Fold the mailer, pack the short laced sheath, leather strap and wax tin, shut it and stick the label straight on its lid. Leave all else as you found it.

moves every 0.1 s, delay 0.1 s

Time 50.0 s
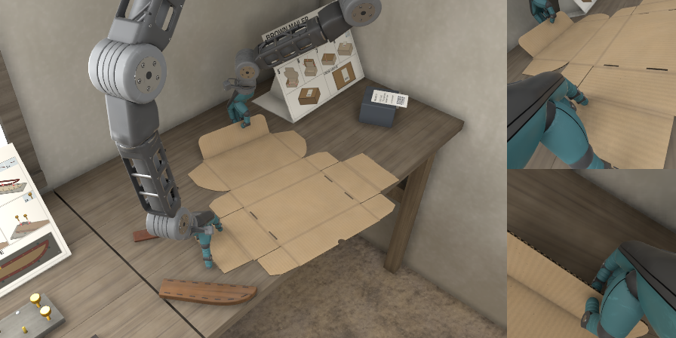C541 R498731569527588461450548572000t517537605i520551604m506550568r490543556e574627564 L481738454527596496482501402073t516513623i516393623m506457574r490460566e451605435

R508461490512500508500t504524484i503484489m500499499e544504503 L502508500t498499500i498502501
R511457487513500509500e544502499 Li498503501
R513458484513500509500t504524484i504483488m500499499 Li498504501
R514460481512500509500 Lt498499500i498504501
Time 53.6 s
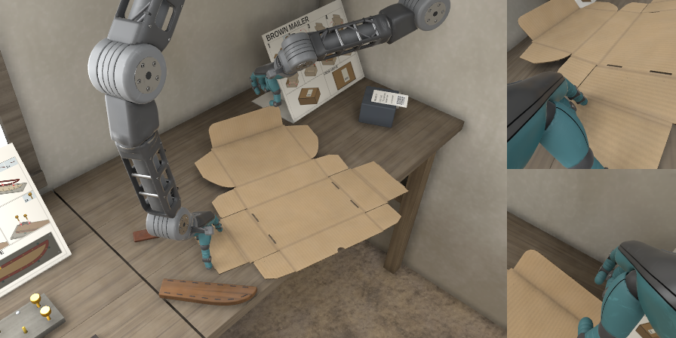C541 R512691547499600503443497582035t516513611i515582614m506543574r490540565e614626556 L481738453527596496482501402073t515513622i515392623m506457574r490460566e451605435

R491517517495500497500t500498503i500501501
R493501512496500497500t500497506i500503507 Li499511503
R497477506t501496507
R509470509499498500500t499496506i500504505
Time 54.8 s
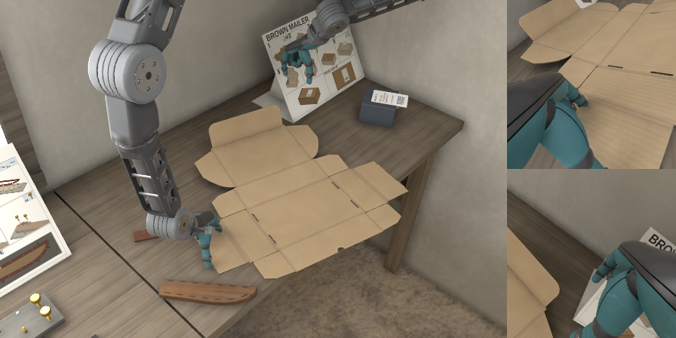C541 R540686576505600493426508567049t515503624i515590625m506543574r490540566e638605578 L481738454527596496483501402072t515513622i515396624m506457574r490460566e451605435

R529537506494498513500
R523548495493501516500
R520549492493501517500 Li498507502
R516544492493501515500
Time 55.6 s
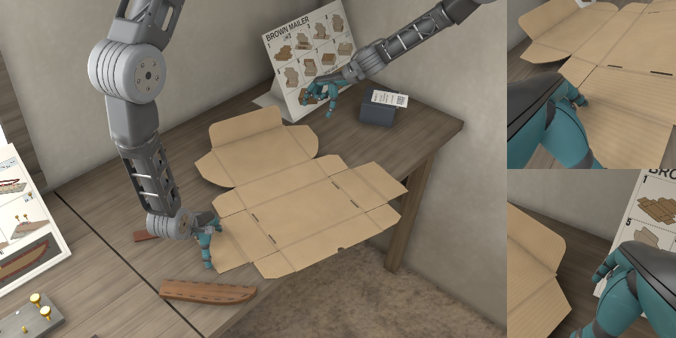C541 R555717575471593477424492565049t515503624i515590625m506543574r490540566e647607554 L481738454527596496482501402072t515513622i515395624m506457574r490460566e450605435

R509514498498501504500e485512467 Li498505501
Li498504501
Lt498494501
Li498503500
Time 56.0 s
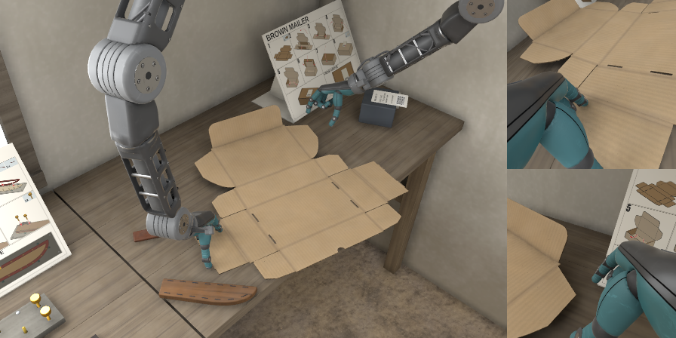C541 R558722573466591475425490565049t515503624i515590625m506543574r490540566e641613538 L481738454527596496482501402073t515513621i515394624m506457574r490460566e451605435

hold
Li498503500
R502501500 L501508501
R508508496496496498500 L501504501i498502500
R516517491490492497500 L501499501i498502500
R520522491488490496500 L500494501i499501500
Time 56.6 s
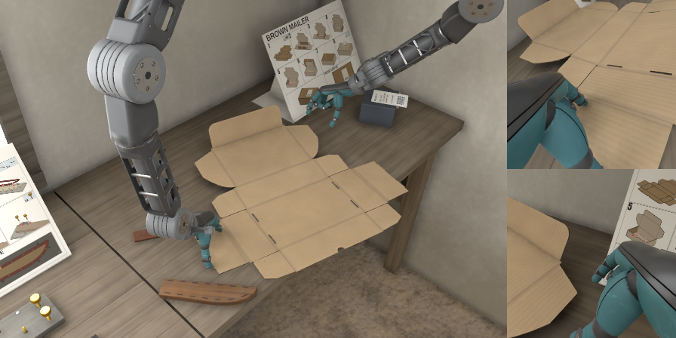C541 R559723572467590472424492564049t515503624i515590625m506543574r490540566e641613541 L481738454527596496482501402071t515511622i515394623m506457574r490460566e450605434

R518522488488490496500 L500490499499498500500t500500501i499499499
R511516492491493498500 L502492500500489498500t502503501i501496498
R503510498494497500500 L506497503501480496500
R498507499496498500500 L508500503500476495500t501503500
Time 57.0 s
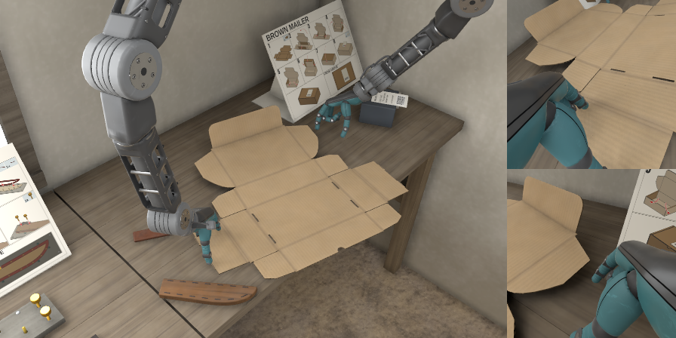C541 R566731568476586454416505554049t515503624i515590625m506543574r490540566e638615551 L481735454528596497489500401067t514509623i514399625m506457574r490460566e450602431

R496507499497498501500 L507500503500475495500
R496507499497498501500 L506501502501478496500
R497506498497499501500 L506503502501482497500
R496505499498499502500 L503507502500489498500
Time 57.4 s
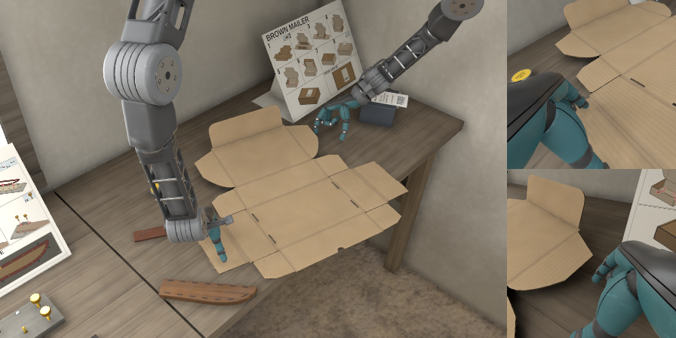C541 R565734567476583449414507551049t515503624i515590625m506543574r490540566e634617553 L485734456534594509524500403070t515512623i515399625m506457574r490460566e459603429

R496504498 L501511501
R495503498499500501500 L499512500
R495503498499500502500 L500512500500500500500
R491503494499500502500 L501511500i500495498
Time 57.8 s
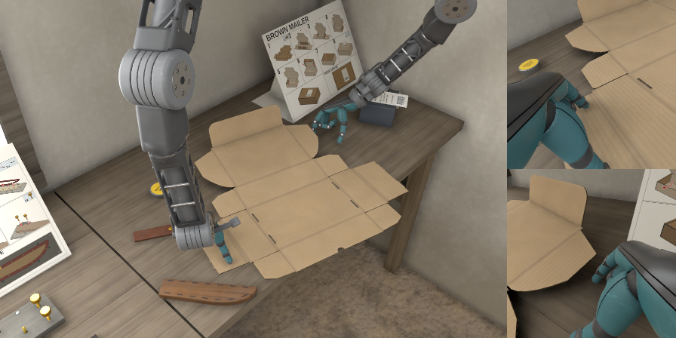C541 R563736566475581447414506550049t515503624i515590625m506543574r490540566e630619553 L485737456535593513534500406071t516513623i516398625m506457574r490460566e463606431

R485500490499500502500 Li498494498
R483496490
R484493491500501500500 Lt495499500i496494497
R482493487501501500500 Li496495498
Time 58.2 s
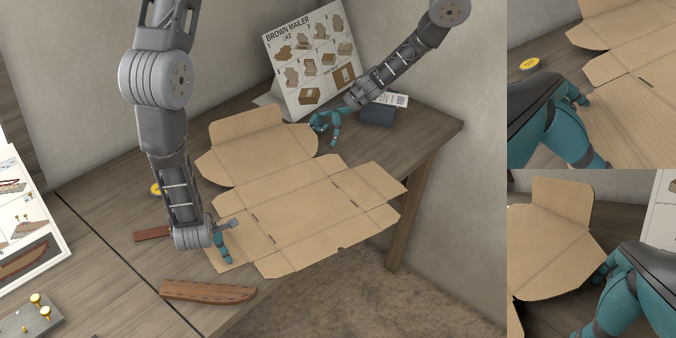C541 R557736563472579446414504550049t515503624i514590625m506543574r490540566e628621551 L485738456535593512534500406071t519513623i518396624m506457574r490460566e463607431

R481495483502501501500i502500500 Lt494497500
R482496488503501500500 Lt493497501i496497499
R484497490504502499500i501500500
R483496488504502499500 Lt493497501i496499499
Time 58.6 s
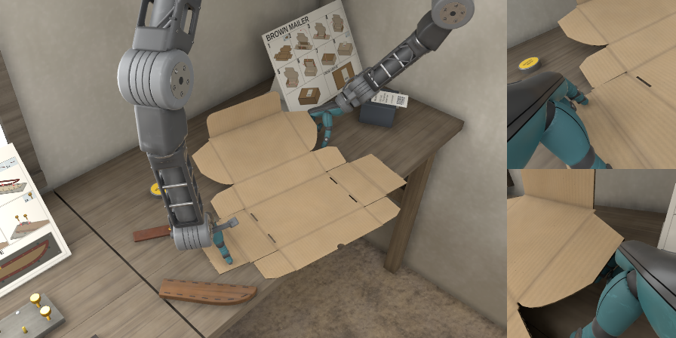C541 R549734558471581449415503553049t515503624i515590625m506543574r490540566e628621549 L485738456536593512533499406074t518514623i516392623m506457574r490460566e463607431

R485495489504501498500e501500493 Lt492496501i496499499
R490496495503501498500i499500500e501499497 Li496500499
hold
Rt501500500 Lt491495501
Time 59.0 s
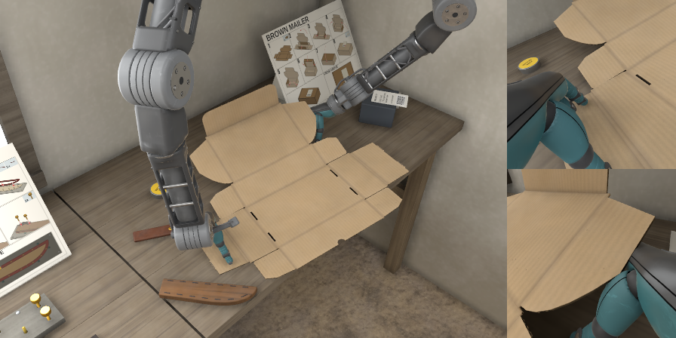C541 R543732553471583453416501555049t515503624i515591625m506543574r490540566e628621546 L485738456536593512534499406074t517514623i515393623m506457574r490460566e463607431

hold
Li497500499
Lt491494501
hold
R502500500 Lt491493501
Lt490493501
Lt490492501i497500499
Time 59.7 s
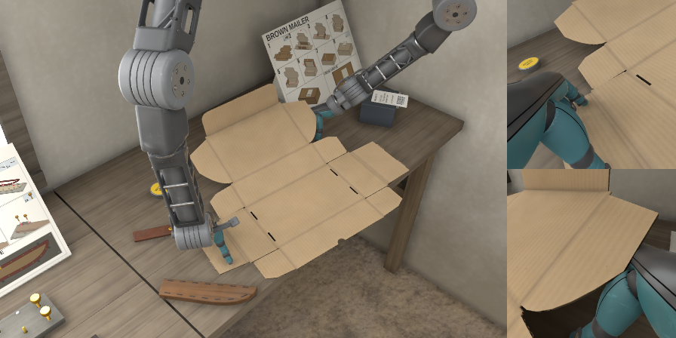C541 R543732553471584454416501555049t515503624i515591625m506543574r490540566e628621546 L485738456536593512534499406074t516514622i515394623m506457574r490460566e463607431

hold
Lt490491502i497501500
R502493500501499499500
R503479498503498499500 Lt490490502
R504472497504497499500
R503475496502497499500 Li497502500
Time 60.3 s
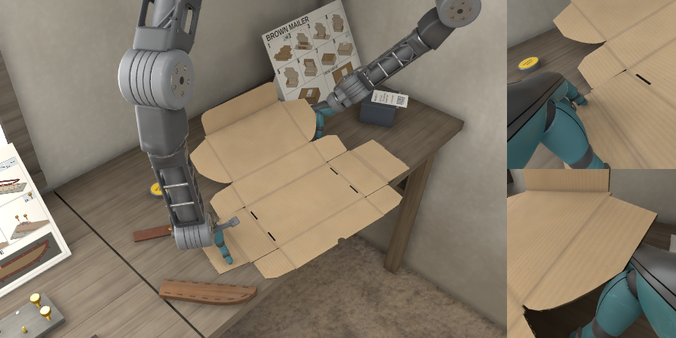C541 R543728553472585455416501554049t515503624i515591625m506543574r490540566e632619549 L485738456536593512534499406074t516514623i515393623m506457574r490460566e463607431

R502479496501498498500 Lt490490502
R503480495501498498500
R505481495500498497500 Lt489490502i498502500
R507483491499498495500
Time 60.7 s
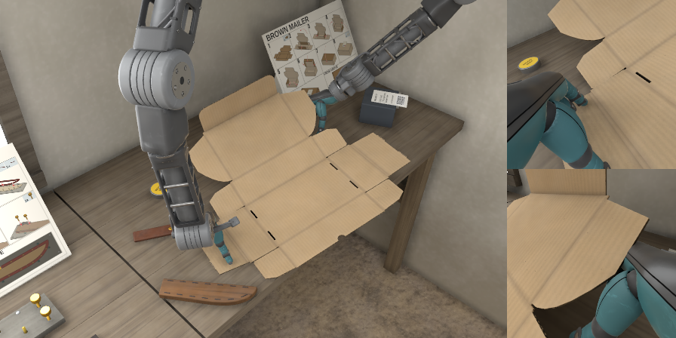C541 R544718551476587456414501551049t515503624i515591625m506543574r490540566e638611567 L485738456536593512534499406073t516514623i515394623m506457574r490460566e463607431

R508484492499498493500e493484538 Li498501500
R509481488498497493500 Lt489489502
R508475486498496492500 Li498500499
R511473484499496490500
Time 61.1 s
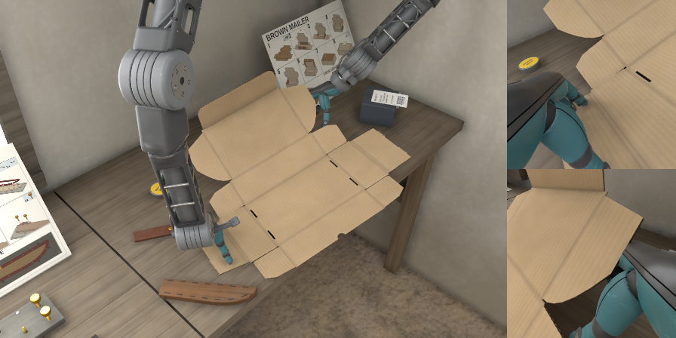C541 R547710546484588454413510548049t515503624i515591625m506543574r490540566e635604585 L485738456536593512534499406073t515513623i515394623m506457574r490460566e463607431

R513475480499496490500 Lt489488502i498500499
R515478476499496491500
R514479475499497492500e496493509 Li498499499
R515482474500497493500t500499500
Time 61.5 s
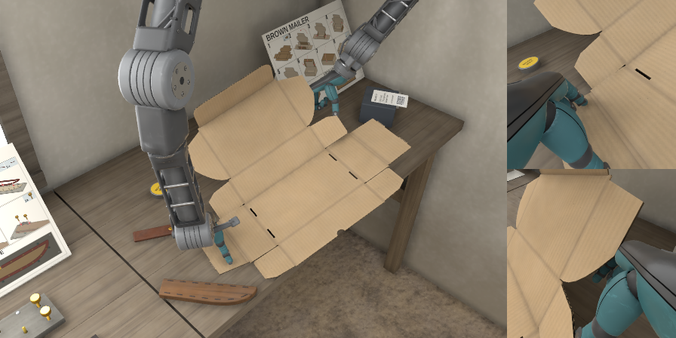C541 R552700538499588452413523543049t515503624i515591625m506543574r490540566e633597594 L485738456536593512534499406073t515513623i515393623m506457574r490460566e463607431

R516486473502498495500
R517490470503498496500 Lt489488501
R517491470503498497500
R515493475503498498500i501498501e503507491 L500510500i498498498
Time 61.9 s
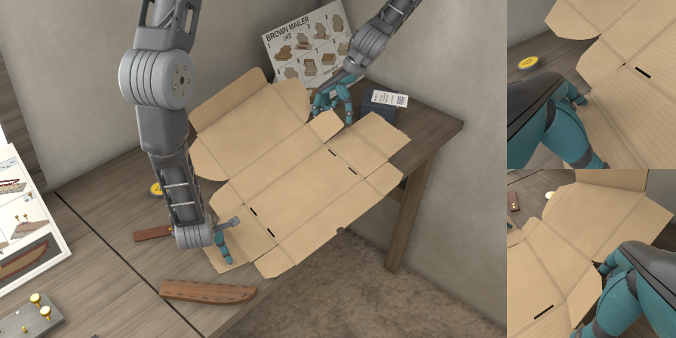C541 R559693526508589455414529541050t515503624i514593625m506543574r490540566e634597593 L486738456536593512534498406073t515513623i515393623m506457574r490460566e463606431

R509497487i502497501
Lt488487502
R500500501500500500500i502498500 Lt489488502
Lt489487502
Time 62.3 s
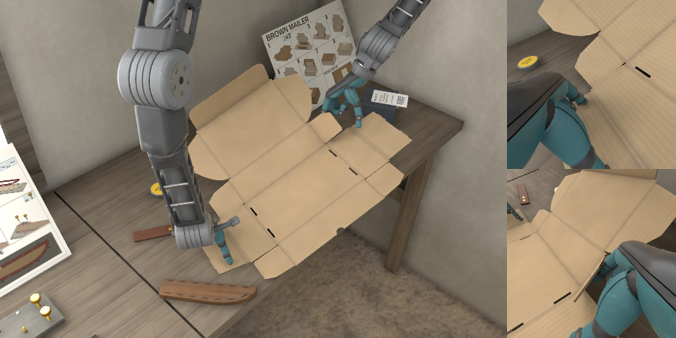C541 R563691520510590457414530541050t515503624i515591626m506543574r490540566e635599590 L486738456536593511534498406074t515513622i515392623m506457574r490460566e463606431

Re503500497
R500500500e510500490
Re515499484 Lt490487502
Re516499483
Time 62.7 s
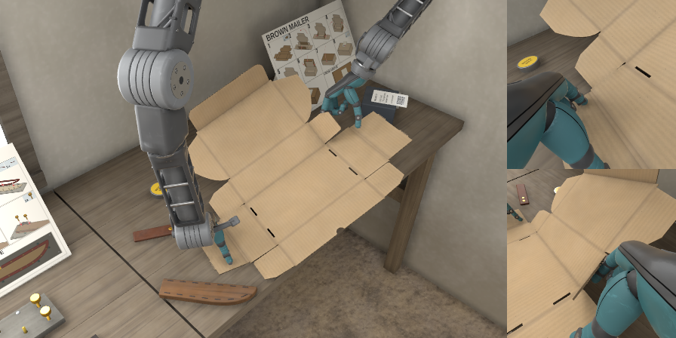C541 R563691520510590457414530541049t515503624i515590625m506543574r490540566e637599588 L486738456536593511534498406073t515513623i515392623m506457574r490460566e463606431

Re515499483
Re514499483
Re513498483
Re512498483 Li497498498
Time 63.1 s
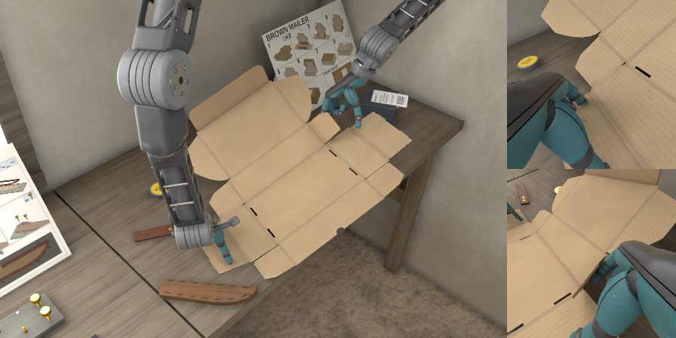C541 R563692520511590457414530541049t515503624i516590625m506543574r490540566e643599581 L486738456536593511534498406073t515512623i516392623m506457574r490460566e463606431

Ri500501500e512498482 Li497498498
Re511499482 Li497498498
R504505502500500501500e509498487
R509513506499501502500e506497494 Lt491488502
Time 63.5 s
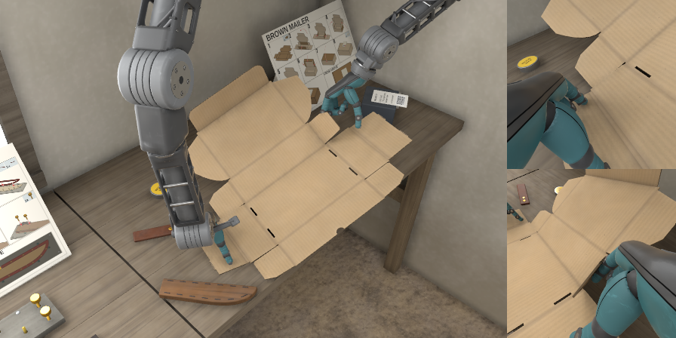C541 R563692520511590457414530541050t515503624i515591625m506543574r490540566e648598573 L486738456536593511534498406073t515512623i516392623m506457574r490460566e463606431

R513519509499502502500
R513520509499502502500 Li497499498
R513521509499502502500 Lt491488502
R513521509500502502500
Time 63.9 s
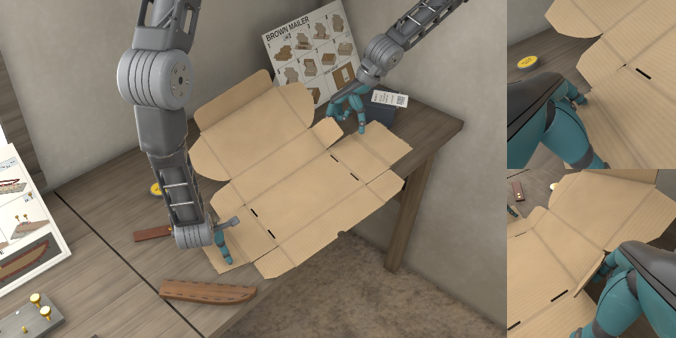C541 R567699522507589455414528542050t515503624i515591625m506543574r490540566e650597571 L486738456536593511534498406073t515512623i516392623m506457574r490460566e463606431

R512521510500501502500i500499500 Lt492489502
R511521509500501503500
R510521510500501503500 Li496499498
R511521509500501503500 Lt492489502
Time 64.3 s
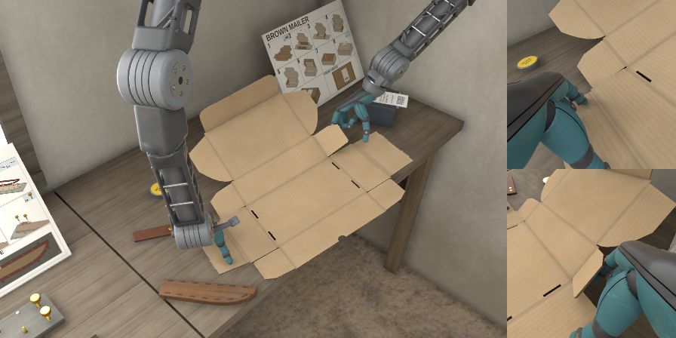C541 R572708526503589455414525544049t515503624i515590625m506543574r490540566e651597569 L486738456536593511534498406073t515512623i516392623m506457574r490460566e463606431

R510521510501501503500
R510520509500501503500 Lt493489502
R508519508500501503500
R509519508501501503500i500501500
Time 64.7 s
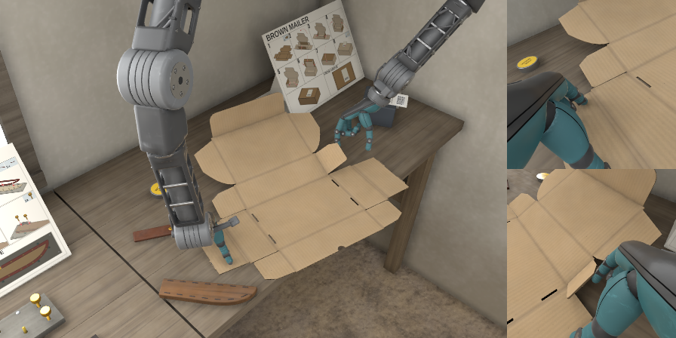C541 R576717530498589454413521545049t515503624i515590625m506543574r490540566e651599563 L486738456536593511533498406073t516512623i516392623m506457574r490460566e463606431

R509519507501502503500
R509519507500502503500 Lt493489502
R510517508500502503500 Lt494489502
R511514508500503503500
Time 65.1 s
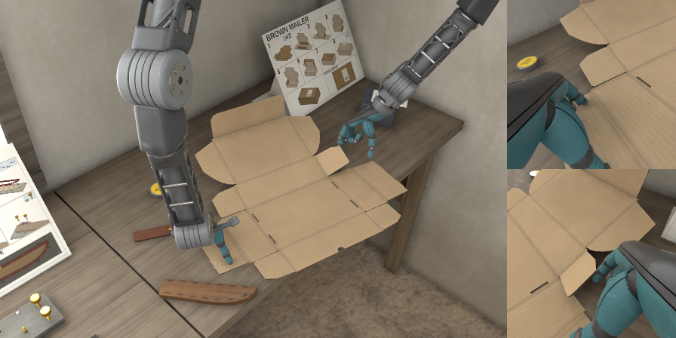C541 R579726533493589455413517547050t515503624i515591625m506543574r490540566e651603550 L486738456536593511533498406073t516513623i516392623m506457574r490460566e463606431

R512511509500504503500e494505471
R511509511499503503500e494505478 Lt494489502
R510505513499502502500e497503492
R509499517e502498504 Lt495489502
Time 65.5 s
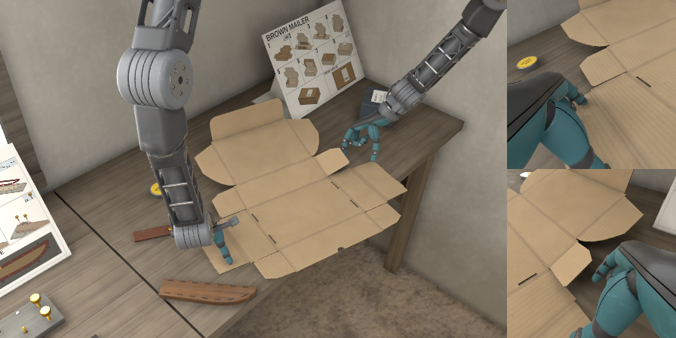C541 R583731536486588454415513551050t515503624i515591625m506543574r490540566e648605538 L485738456536593511533498406073t516513623i516392623m506457574r490460566e463606431

R508496516e504496508 Li495498498
Re502498505 Lt495489502
Lt495488502
R501500501 Lt496488502
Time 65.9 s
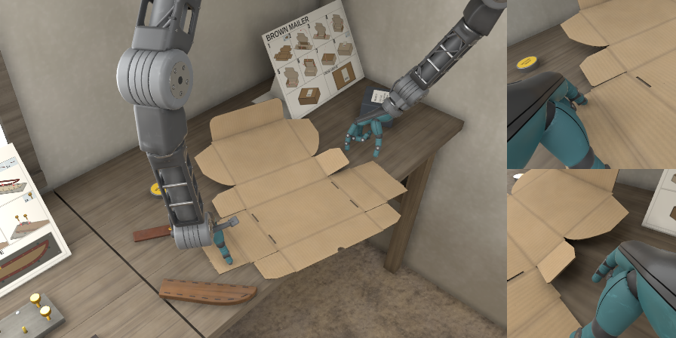C541 R586730541485588454415513552050t515503624i515591625m506543574r490540566e649605540 L485738456536593511533498406074t516513623i515392623m506457574r490460566e463606431

hold
R495501509501501502500 L500506502i495499498
R485503523502502505500 L501498502t496489502
R476505531502502506500 L505492505502497501500
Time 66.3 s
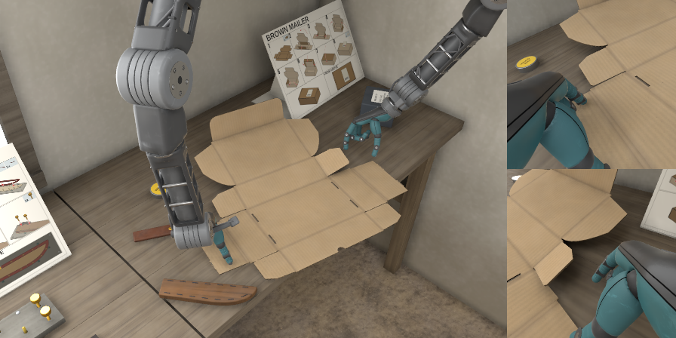C541 R584731543483588455415511552050t515503624i515591625m506543574r490540566e649605540 L486737456536593510533498406071t515510623i514391622m506457574r490460566e462606431

R475505532501502506500 L514489509502495501500t499494501
R478504527501502504500 L529490512501491501500t501506499i503499500
R480504524501501503500 L543494517501487500500t502510499i504500501
R480503523500501503500 L550497521501486500500
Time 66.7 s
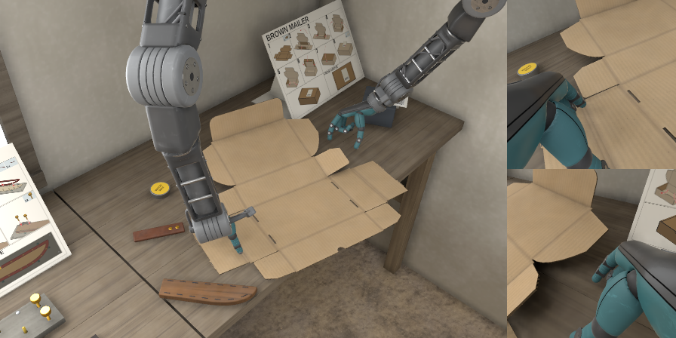C541 R574732556475587457416503555050t515503624i515591625m506543574r490540566e643611543 L494733460534593515542499409064t514505624i513395624m506457574r490460566e467603426

R480503523 L552498523501485500500t501504499
R483503520500501502500 L547502520500486500500
R486502517 L539509516500489500500t500501500
R488502510501501503500 L525513512500492500500
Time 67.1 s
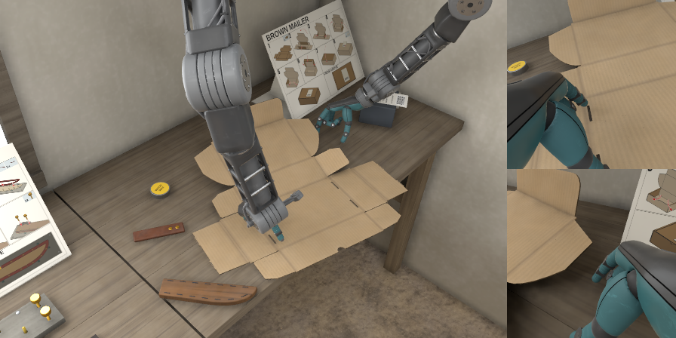C541 R566734566471586457417500556050t515503624i515591625m506543574r490540566e637616549 L515734469530593522561500420071t515512623i515394624m506457574r490460566e488604427

R491502503503501505500 L511512506
R494503495504501506500 L501511500
R495503494504500507500 L499510498
R492502493503500506500 L500510499
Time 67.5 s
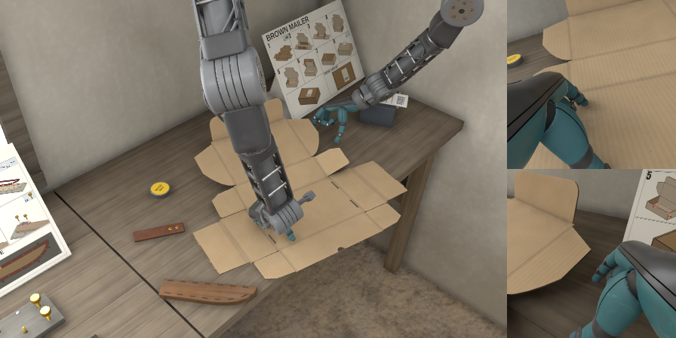C541 R562734567465585461418492556050t515503624i515591625m506543574r490540566e633618546 L520738472529593524564500424073t517513623i516394624m506457574r490460566e495609434

R486499491
R482495488 L501510500t496499500
R482490488500500499500 Lt495498500
R484487487499499498500 Lt494498500i497501500
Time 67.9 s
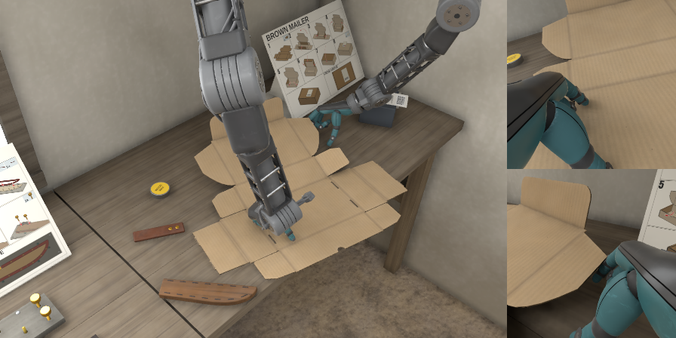C541 R555733562461584463418487556050t515503624i515591625m506543574r490540566e630620542 L519738471529593524564500423073t519513623i517394624m506457574r490460566e495609434

R484485488499498497500
R486482488499497496500 Lt493498500
R490480489498497496500i500499500 Li497502500
R494479489498497495500 Lt492497500
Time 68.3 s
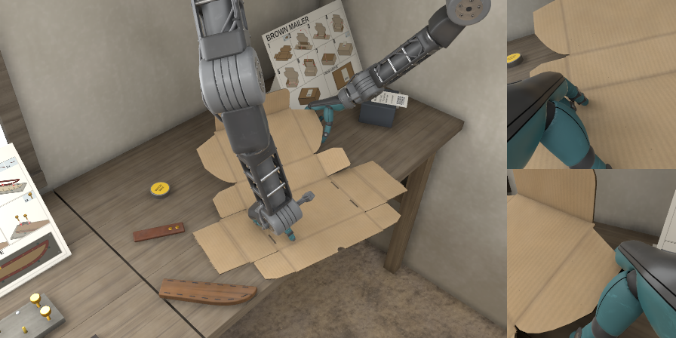C541 R549726557466585460416492554050t515503624i515591625m506543574r490540566e635617545 L520738471530593524564499423073t518513623i516393624m506457574r490460566e495609434

R499479489499497494500 L501510500i497502500
R500478490499497494500t501502500 Lt491497500i496503501
R500478491498497494500t502503500
R503479493498497494500t503504500 Lt491497500
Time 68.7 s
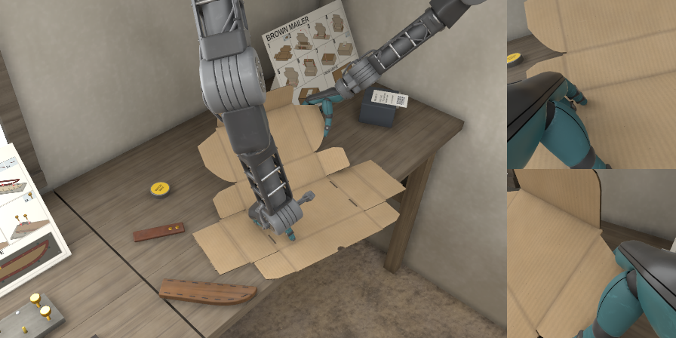C541 R548717552476587457414501551052t512500624i515590625m506543574r490540566e641610560 L520738471530593524564499424073t517512623i514392623m506457574r490460566e495609434

R505480492499498493500t504505501 Lt490497499i499505501
R506479490499498493500t504505501
R509477486498496491500 Lt489496499i500506502
R512475481498496490500t500499500 Lt489495500
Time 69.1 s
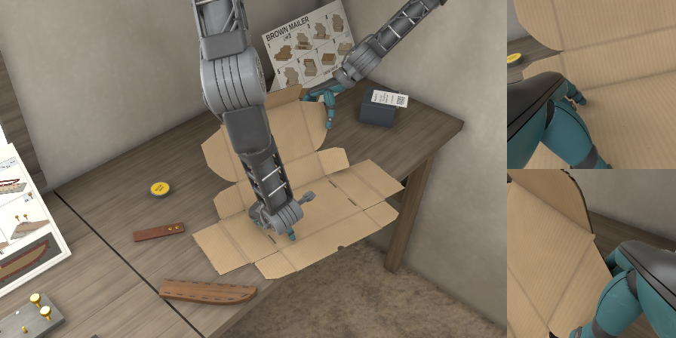C541 R550708547486588455413510547047t516504625i515590625m506543575r490540566e640602580 L520738472529593524565499424073t517512622i513392622m506457574r490460566e495609434

R513475479498496489500t499498500 Lt492495501i501508503
R515477475498496490500 Lt491495500
R514480475500497492500 Lt495495500i501508502
R516484472501498493500e502497501 Lt493495500i500509503
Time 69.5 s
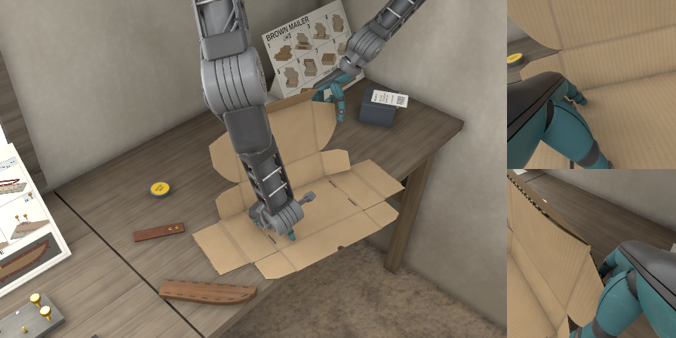C541 R557698538501588452413524542049t515503625i515590625m506544575r490540566e638596591 L520738472529593524565500424073t518512622i514392623m506457574r490460566e495610434

R516487470502498495500 Lt495496500i501511503
R516490470504498497500 Li500513504
R519494468505499499500 Li501514504
R519498469507500502500m501500499 Li501515504
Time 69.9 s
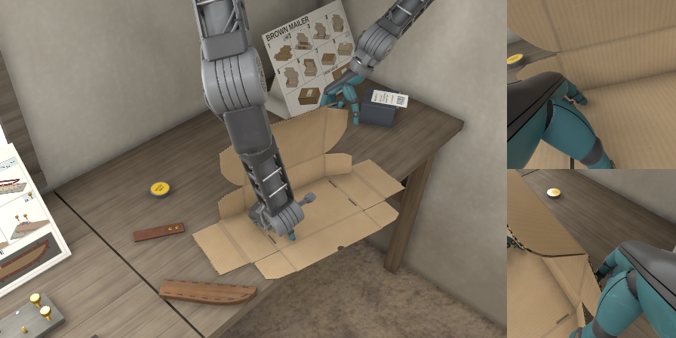C541 R564693525508590456413528541049t515503625i515590625m506544575r490540566e640596588 L519738471528593525565501424073t519512622i515392623m506457574r490460566e495610435

R520501468508500504500e509509478 Li500516504
R518504470509500505500
R515506476509500505500
R513507479508500505500
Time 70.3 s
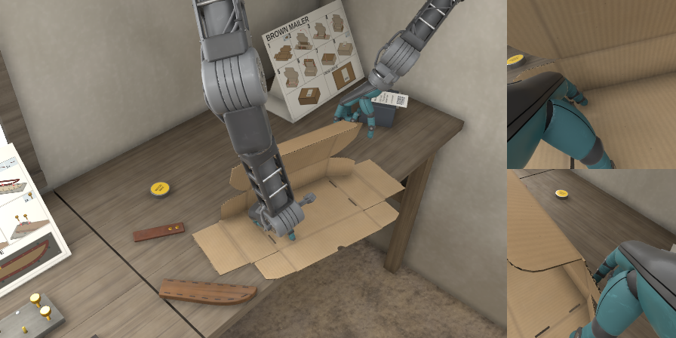C541 R571694512503595468412518544049t515503625i515590625m507544574r490540566e644599579 L519738472527593526565502424073t519513621i515393623m506457574r490460566e495610435

R513508482507500506500
R511506484506500505500
R507504492m499499501
R503502498
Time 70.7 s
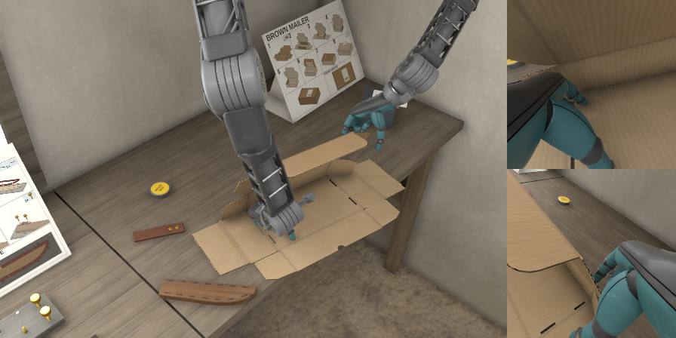C541 R575696505496597477411507546050t515503625i515591625m507544574r490540566e645603571 L519738472528593526565501424073t519513621i515394623m506457574r490460566e495610435

hold
R502501500500500500500
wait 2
R494496515494500495500
R487492530489499491500e498486528
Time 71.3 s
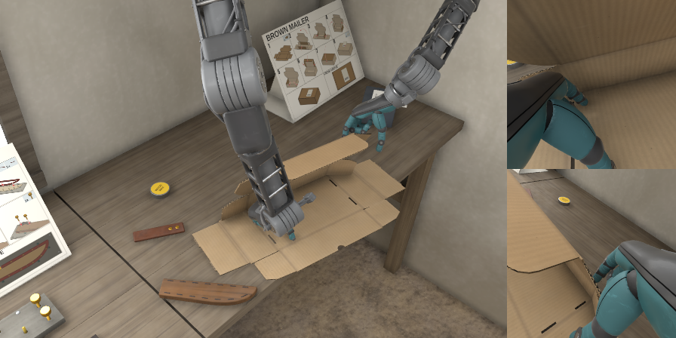C541 R575697505495597477411507546050t515503625i515591625m506543574r490540566e645603570 L519738472528593526565501424073t519513621i515394623m506457574r490460566e495610435

R483490537488499490500e494485533
R483492533488499492500
R482496533490500496500m500501500 Lt494494502
R482501534493502500500
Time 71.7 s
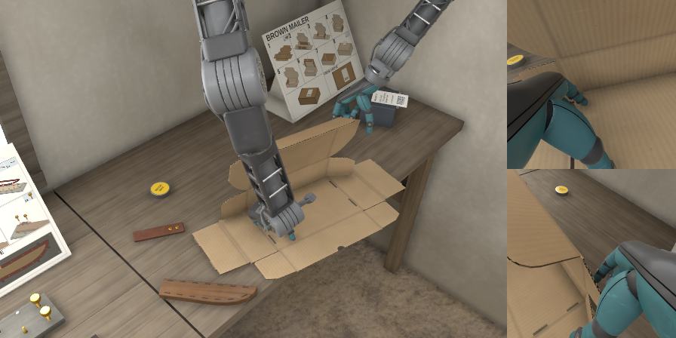C541 R569693518508592461413526541049t515503625i515590625m506543574r490540566e643597583 L519738472527593526565502424073t519513621i515394623m506457574r490460566e495610435

R483505533495502502500
R484509532496502503500
R485513531498503506500e493500508
R486517529500503508500
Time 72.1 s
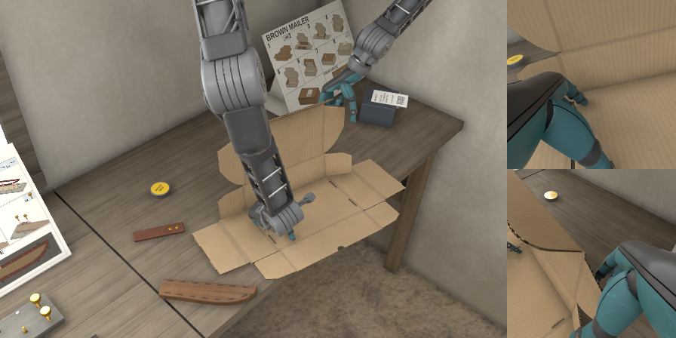C541 R561695532506588453413528541050t515503625i515590625m506544574r490540566e641594589 L519738472528593525565501424073t519514622i516394623m506457574r490460566e495610435

R489519526501502508500
R492519525501502508500m501499500
R496519522501503508500
R500520519501503507500
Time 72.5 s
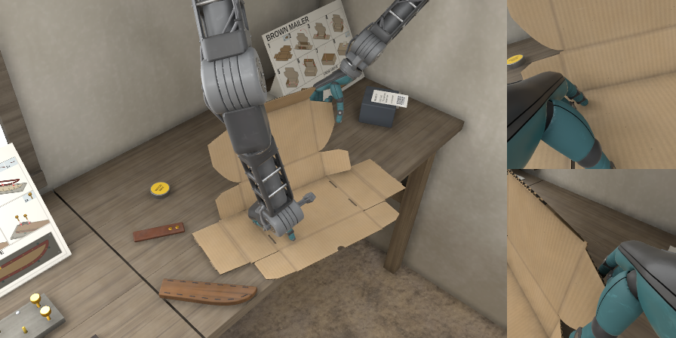C541 R554702544493588453412517544049t515503625i515590625m506544573r490540566e640596589 L519738472528593525565501424073t519514622i516394623m506457574r490460566e495610434

R502520517502503506500 Li499515504
R503520515502503506500m499500503
R502512509501502504500m499500501
R503504504 Li499515503
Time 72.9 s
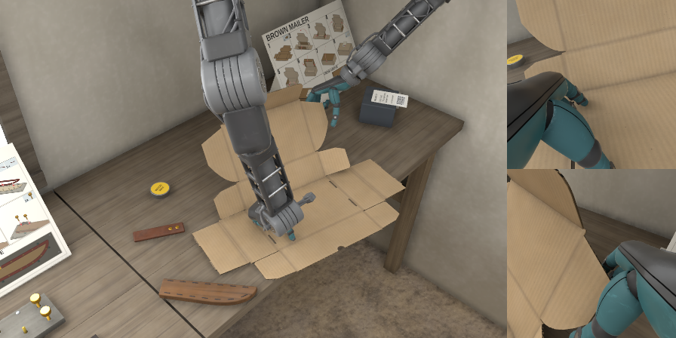C541 R553710552482588455413507548049t515503625i515590625m507543574r490540566e643601578 L519738472528593525565501424073t519514622i515394624m506457574r490460566e495610434

Lt494494501
hold
hold
hold
R500499500
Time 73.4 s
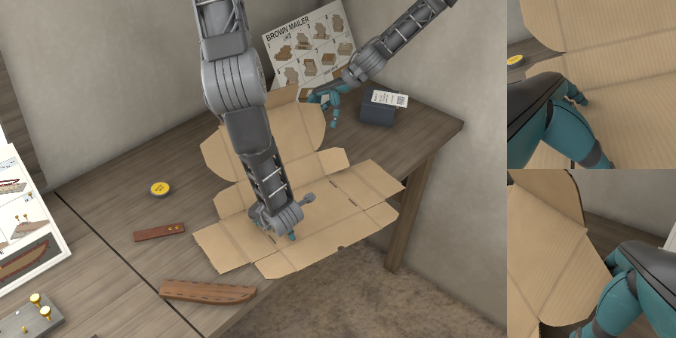C541 R554712552481588455413506549049t515503625i515590625m506543575r490540566e644602575 L519738472528593525565501424074t519514622i515394623m506457574r490460566e495610435

hold
Rm500501499
R501500500
hold
hold
hold
hold
Rm501500501
Rm501499501
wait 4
Rm499500500
hold
hold
hold
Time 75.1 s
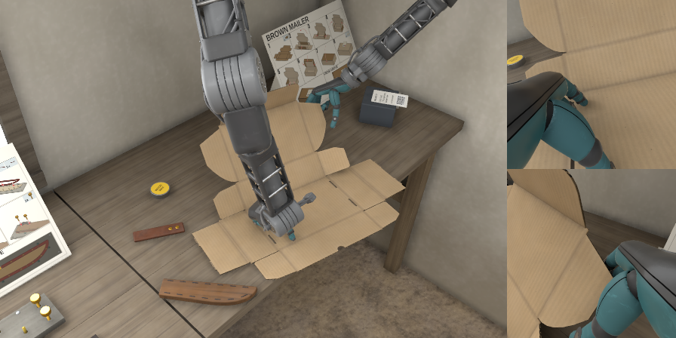C541 R554711552481588455413506549049t515503625i515590625m506544574r490540566e644602575 L519738472528593526565502424074t519514621i515394623m506457574r490460566e495610435

hold
Rm500501499
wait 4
Rm500499500
hold
L502505499
L502493499498500499500e496492491
L497482496499501499500t494494501
L481484489499506499500t501500501i501501501
L464492483500510500500t502503500i500489498
